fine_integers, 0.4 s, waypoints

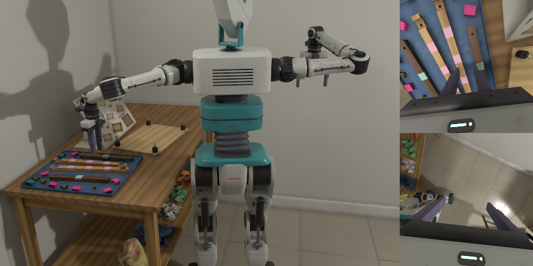R 310 -429 1076, 0 0 -100, 0 -100 0, 128. L 87 646 838, 1 0 -100, 94 -35 1, 42. Base. Camera -1666 120 1623, 93 1 -38, 0 -100 -3
31003,-42857,107648,-31411,0,-4,12800,8693,64586,83813,25797,17882,100,4173,0,0,0

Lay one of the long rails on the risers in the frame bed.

31001,-42867,107644,-31415,0,0,12800,964,66855,81146,23506,20916,29,4173,-12,-2,1
